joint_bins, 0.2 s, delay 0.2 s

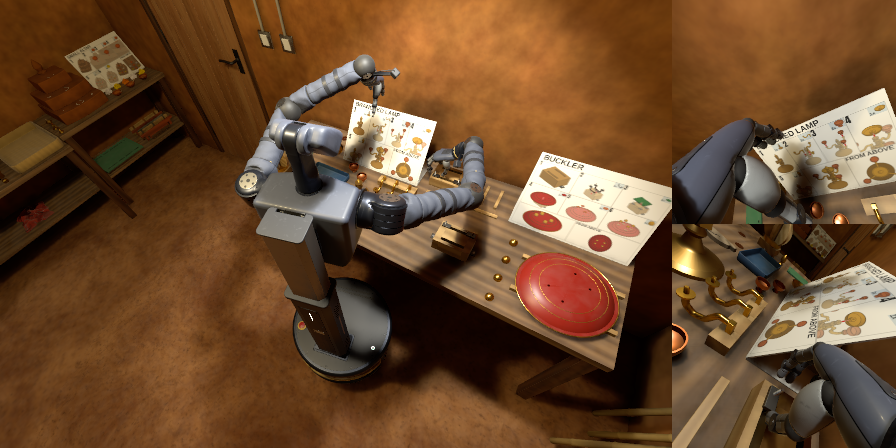R joints 61 46 -62 54 112 -73 -79, 612 -324 77, 2 8 -100, 26 96 9, 44, tips 15 17 124, 23 76 125, 7 77 126, -10 40 66, -21 39 60. L joints 103 3 -71 71 61 -97 62, 608 -54 412, 0 0 -100, -100 0 0, 96, tips 15 12 123, 21 -106 124, 4 -106 125, -13 -107 122, -28 -104 102. Torso joints 670. Base. Camera -499 -360 1165, 53 29 -80, 33 -94 -12

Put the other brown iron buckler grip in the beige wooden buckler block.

127 127 128 126 128 129 126 118 128 128 128 128 128 128 128 128 128 128 128 128 128 128 128 128 128 128 128 128 128 128 255 128 128 128 128 128 128 128 128 128 128 128 128 128 128 128 128 128 128 128
